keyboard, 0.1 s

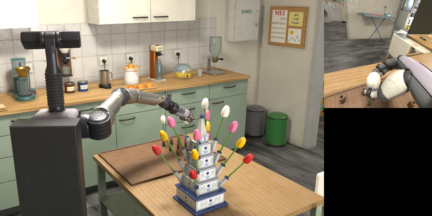R 132 658 1988, 17 78 60, 96 0 -27, 32, tips 13 16 105, 20 62 106, 5 60 106, -8 34 55. Base. Camera 833, 0 28 96, 100 1 0

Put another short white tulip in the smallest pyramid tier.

> x9 thumb 0 1 0 index 0 -2 0 middle 0 -2 0
